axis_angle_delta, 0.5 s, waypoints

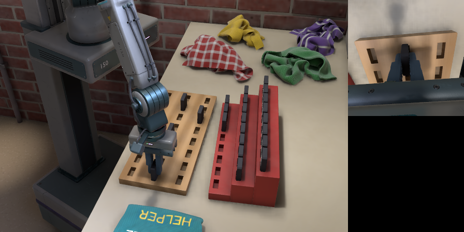R 507 -250 45, 0 0 -100, -93 -36 0, 11. Base. Camera 1021 -840 821, -48 63 -61, 81 59 -3

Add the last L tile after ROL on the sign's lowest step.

position: 0.0 0.2 2.6; gripper: 0.0
base: 0.0 0.0 0.0
